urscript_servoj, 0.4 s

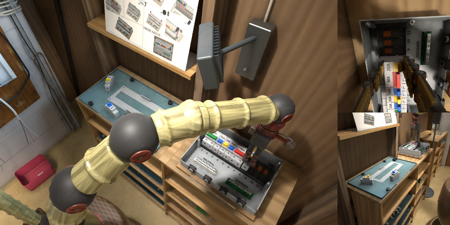R joints 36 25 15 66 0 74 -121, 583 -407 115, 0 0 -100, -100 9 0, 43. Torso joints 14. Base. Camera 65 -386 919, 51 35 -79, 55 -84 -1
servoj([0.6358, 0.4410, 0.2645, 1.1461, 0.0001, 1.2859, -2.1178])
rq_move(172)
set_torso([0.014])
set_base([0.000, 0.000, 0.0000])

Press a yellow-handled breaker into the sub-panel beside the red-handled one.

servoj([0.6453, 0.3933, 0.2891, 1.1967, 0.0333, 1.2129, -2.1378])
rq_move(191)
set_base([0.000, 0.000, 0.0001])
